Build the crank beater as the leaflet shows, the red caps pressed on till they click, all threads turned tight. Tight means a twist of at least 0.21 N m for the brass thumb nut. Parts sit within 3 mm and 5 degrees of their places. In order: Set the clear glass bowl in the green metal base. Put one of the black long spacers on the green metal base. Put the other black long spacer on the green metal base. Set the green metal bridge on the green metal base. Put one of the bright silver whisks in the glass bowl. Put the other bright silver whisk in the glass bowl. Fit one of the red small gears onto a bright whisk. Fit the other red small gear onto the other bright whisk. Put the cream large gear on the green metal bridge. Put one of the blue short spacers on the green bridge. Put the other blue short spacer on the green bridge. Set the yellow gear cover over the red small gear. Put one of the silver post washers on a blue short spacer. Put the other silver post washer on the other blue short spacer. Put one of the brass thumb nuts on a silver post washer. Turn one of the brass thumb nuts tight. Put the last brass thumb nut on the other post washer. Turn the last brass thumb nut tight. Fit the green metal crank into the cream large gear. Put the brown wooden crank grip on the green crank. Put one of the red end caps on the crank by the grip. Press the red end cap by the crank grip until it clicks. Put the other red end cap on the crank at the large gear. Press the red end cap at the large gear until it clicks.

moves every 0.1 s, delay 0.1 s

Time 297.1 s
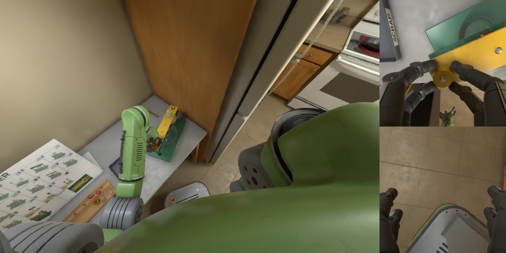C560 R580773208537588471450492414126t518426647i518574647m482574647r482426647e551643243 L455656313500600500563500578021t518519647i518482647m482482647r482518647e452616240 E480560

L500500500500445500500i500501500e500498500
L500500499500445501500
L500500499500445501500e500501500
L500500500500445500500e500498500
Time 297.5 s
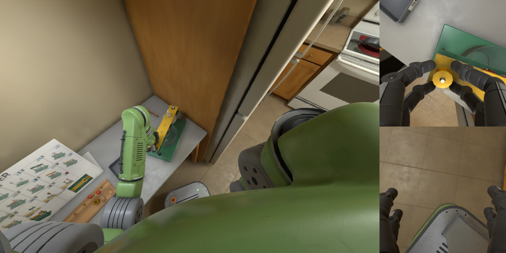C560 R580773208537588471450492414126t518426647i518574647m482574647r482426647e551643243 L455656313499600500490500599020t519518646i518482646m482481647r482518647e452617240 E480560

L499500500500445500500e500496500
L500500500500445500500e500499500
L500500500500445500500e500500500
L500500500500445500500
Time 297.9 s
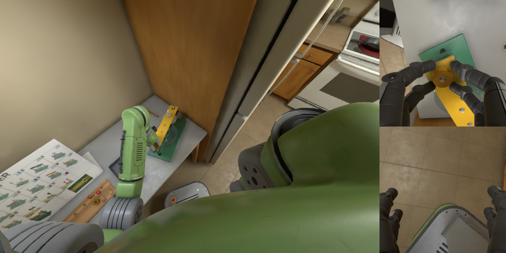C560 R580773208537588471450492414126t518426647i518574647m482574647r482426647e551643243 L455656313500600500423500564020t519518646i518482646m482482647r482518647e452616240 E480560

L499500500500445500500e500500500
L500500500500445500500
L500500499500445500500e500497499
L500499500500445500500
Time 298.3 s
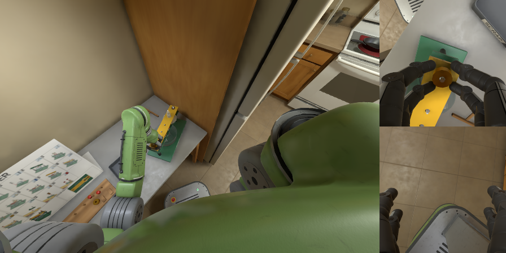C560 R580773208537588471450492414126t518426647i518574647m482574647r482426647e551643243 L455656313500600500400500491020t519518646i518482646m482482647r482518647e452617240 E480560

L500500499500445500500e500498500
L500500500500445500500e500499500
L500500500500445501500e500498499
L499500500500445501500e500499500
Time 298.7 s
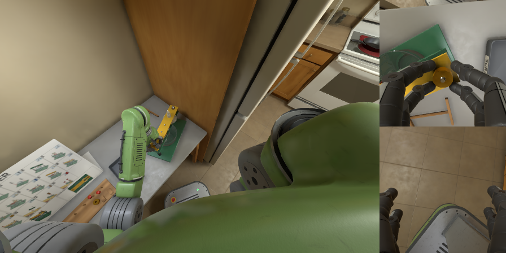C560 R580773208537588471450492414126t518426647i518574647m482574647r482426647e551643243 L455656313500600500435500424020t519518646i518482646m482482647r482518647e452616240 E480560

L500500500500445500500e500500500
L500500500500445500500e500501500
L500499500500445500500e500500500
L500500499500445500500
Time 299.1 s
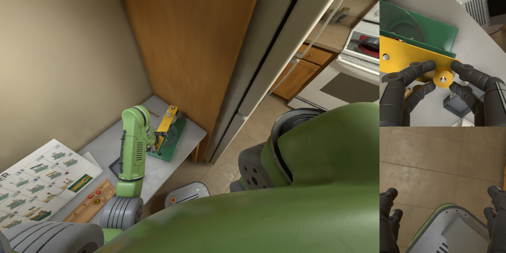C560 R580773208537588471450492414126t518426647i518574647m482574647r482426647e551643243 L455656313500600499507499400020t519518646i518482646m482482647r482518647e452616240 E480560

L499500499500444500500t500498500i500502500m500503500r500497500
L499500500500445501500t500495500i500504500m500505500r500495500
L500499501500448501500i500504500m500505500r500495500
L500500500501467500500t500495500i500504500m500505500r500495500
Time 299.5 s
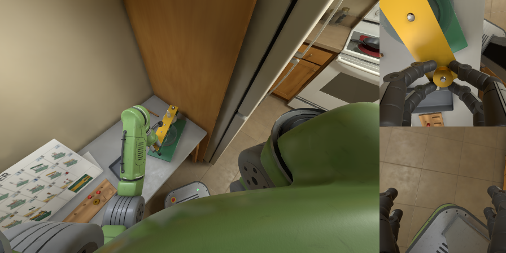C560 R580773208537588471450492414126t518426647i518574647m482574647r482426647e551643243 L454656313500600499575500434014t519515646i518484646m482485647r482515647e452619241 E480560

L500500500501487500500t500495500i500504500m500505500r500495500
L500500499500498500500t500495500i500505500m500505500r500495500
Lt500501500i500505500m500503500r500498500
Li500505500m500501499r500500499
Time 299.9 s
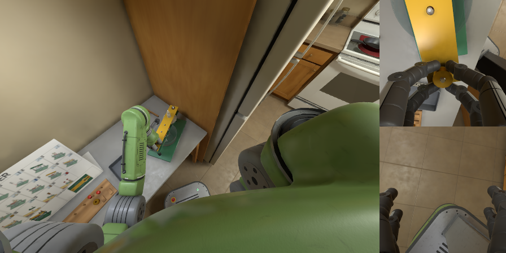C560 R580773208537588471450492414126t518426647i518574647m482574647r482426647e551643243 L455656313500600500587500450005t519510647i518489647m482488648r482511647e452621241 E480560

L499500500500504500500t500496499i500503499m500506498r500496499e500496499
L500500500500523500500t500492497i500507496m500511495r500490496e500492497
L500500500500544500500t500489496i500512494m500515494r500485494
L500500500500557500500i500513494r500484493
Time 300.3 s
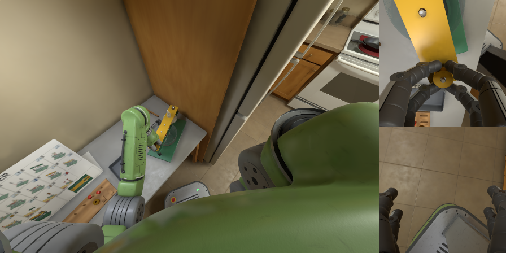C560 R581773208537588471450492414126t518426647i518574647m482574647r482426647e551643243 L455656313500600499575500434002t519509646i518491646m482491646r482510647e452620241 E480560

L500499500500559499500i500512495m500513494r500486494
L500499500500559499500r500489495
L500499500500559500500
L500499499500559500500t499493497m500511495r500488495
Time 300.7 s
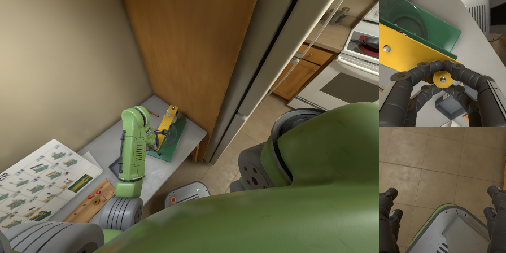C560 R581773208537588471450492414126t518426647i518574647m482574647r482426647e551643243 L455656313500600499502499400000t520506645i518493645m482494645r482507646e452616240 E480560

L500499499500559500500e500496499
L499499499500559499500e500500500
L500499500500559499500e500502501
L499499500500559500500e500501501
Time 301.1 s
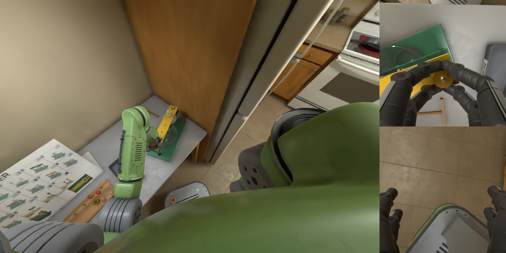C560 R580773208537588471450492414126t518426647i518574647m482574647r482426647e551643243 L454656313500600499427500431000t520505645i518493646m482494646r482507646e452614239 E480560

L499499500500559500500
L499499500500559500500e500498500
L499499500500560500500e500500500
L499499500500559500500e500502500
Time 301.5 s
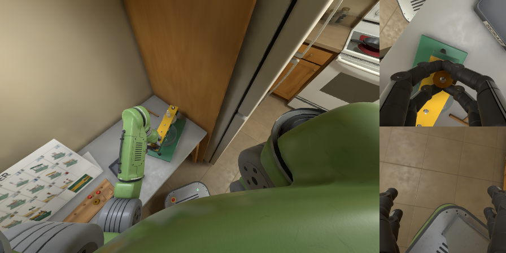C560 R580773208537588471450492414126t518426647i518574647m482574647r482426647e551643243 L454656313500600499400500507000t520505645i518492646m482494646r482507646e452614239 E480560

L499499500500559500500e500501500
L499499500500559500500
L499499500500560500500e500498500
L499499500500560500500e500500501
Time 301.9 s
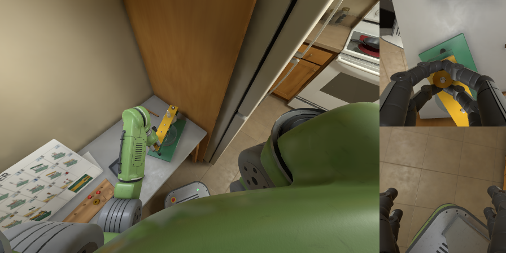C560 R580773208537588471450492414126t518426647i518574647m482574647r482426647e551643243 L455656313500600500438500578000t520505645i518492646m482494646r482507646e452614239 E480560

L499499500500559499500e500502501
L499499500500559499500e500501501
L499499500500559500500
L499499500500559500500e500498500
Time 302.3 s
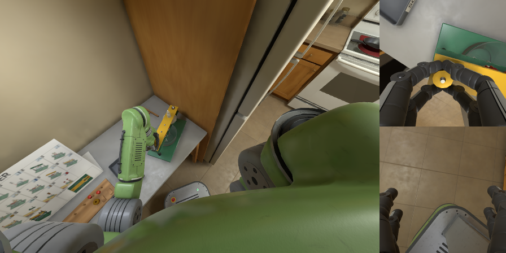C560 R580773208537588471450492414126t518426647i518574647m482574647r482426647e551643243 L455657313500600499516500599000t520505645i518492646m482494646r482507646e452614239 E480560

L499499500500560500500i500511495e500500501
L499499501500560500500t499498499i500506497m500506497r500493497e500502501
L499499500500552500500t499506501i500497500m500496500r500504500e500501501
L499499500500513500500t499512502i500490501m500489501r500510501
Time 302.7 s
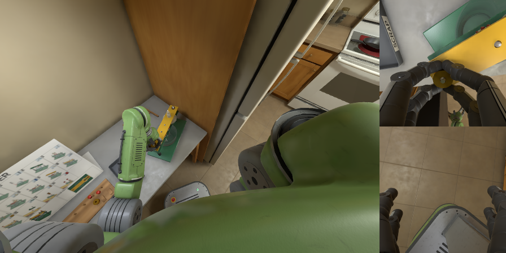C560 R580773208537588471450492414126t518426647i518574647m482574647r482426647e551643243 L454657313499600499584501555000t520506645i518492646m482494646r482507646e452614239 E480560

L500499501500471500500t499512501i500490501m500487501r500511501
L500500501500447500500t499509501i500490501m500488501r500510501
L500500500500441500500t500503500i500496500m500495500r500506500e500504501
L500500499500440500500i500499500m500499500r500501500e500500499
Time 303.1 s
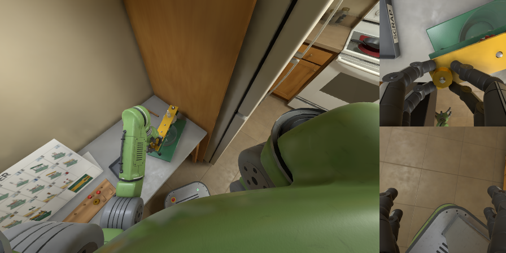C560 R580773208537588471450492414126t518426647i518574647m482574647r482426647e551643243 L454656313500600500557501582022t518519647i518481647m482481647r482519647e452617240 E480560

L500500499500441500500t500499500i500501500m500501500e500498499
L500500499500441500500r500498500e500499500
L500500500500441501500m500501500e500499500
L500500500500441501500e500499500
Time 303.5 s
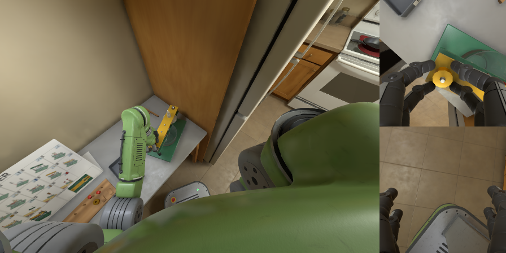C560 R580773208537588471450492414126t518426647i518574647m482574647r482426647e551643243 L455656313500600500477500597021t519518647i518482647m482481647r482518647e452616240 E480560

L499500500500441500500e500500500
L499500500500441500500e500500500
L500500500500441500500e500500500
L500500500500441500500e500500500
